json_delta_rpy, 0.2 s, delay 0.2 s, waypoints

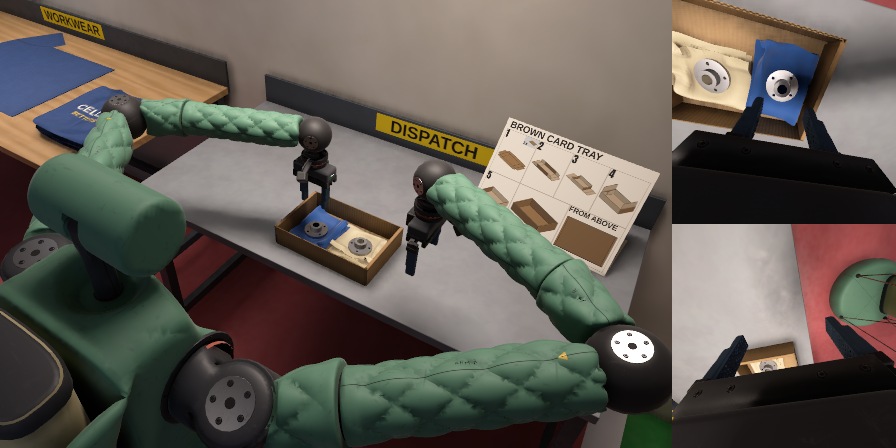R 643 -272 196, 0 0 -100, -100 -1 0, 109. L 741 99 125, 0 0 -100, 0 100 0, 56. Base. Camera -215 -585 1054, 64 41 -65, 55 -83 2

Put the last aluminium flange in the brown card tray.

{"right": {"position": {"x": 0.0, "y": 0.3, "z": 0.0}, "rotation": {"roll": -0.2, "pitch": -0.2, "yaw": 0.4}}, "left": {"position": {"x": -23.7, "y": 40.1, "z": 50.0}, "rotation": {"roll": -0.2, "pitch": -0.3, "yaw": 0.1}, "grip": 0.91}, "base": {"forward": 0.5, "left": -0.4, "turn_left": 0.0}}
